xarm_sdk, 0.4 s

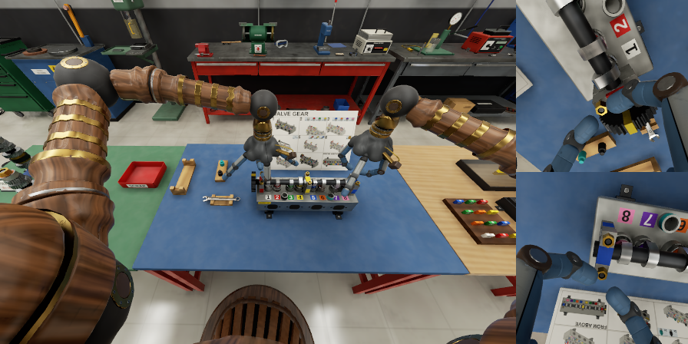R 628 -284 183, 0 0 -100, 45 89 0, 21, tips 0 -20 163, 145 0 158, 0 20 163, -146 0 158. L 567 78 170, 0 0 -100, -91 -42 0, 21, tips 0 21 163, 144 0 159, -1 -20 163, -146 0 158. Base. Head 10 48. Camera 115 13 690, 65 12 -75, 18 -98 0
right.set_servo_cartesian([628.0, -284.3, 183.1, -179.8, -0.2, 153.5])
right.set_gripper_position(91)
right.move_thumb(0.0, -20.3, 163.3)
right.move_index(145.2, 0.0, 158.0)
right.move_middle(0.3, 20.2, 163.2)
right.move_ring(-145.6, 0.0, 157.8)
left.set_servo_cartesian([566.9, 78.3, 170.5, 179.8, 0.0, -65.2])
left.set_gripper_position(92)
left.move_thumb(0.0, 20.6, 162.9)
left.move_index(144.3, 0.0, 159.2)
left.move_middle(-0.5, -20.2, 162.6)
left.move_ring(-145.9, -0.1, 157.6)
base.move(0.0, 0.0, 0.0)
head.move(10.1, 48.2)

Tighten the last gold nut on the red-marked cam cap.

right.set_servo_cartesian([627.8, -284.5, 183.1, -179.8, -0.1, 153.5])
right.move_thumb(0.0, -20.4, 163.2)
right.move_index(144.9, 0.0, 158.2)
right.move_middle(0.7, 20.3, 163.2)
right.move_ring(-145.1, 0.0, 158.2)
left.set_servo_cartesian([554.6, 76.9, 201.9, 179.8, 0.1, -82.4])
left.set_gripper_position(91)
left.move_thumb(0.0, 20.8, 162.6)
left.move_index(146.0, 0.0, 158.1)
left.move_middle(-0.9, -20.5, 162.6)
left.move_ring(-145.0, -0.1, 158.2)
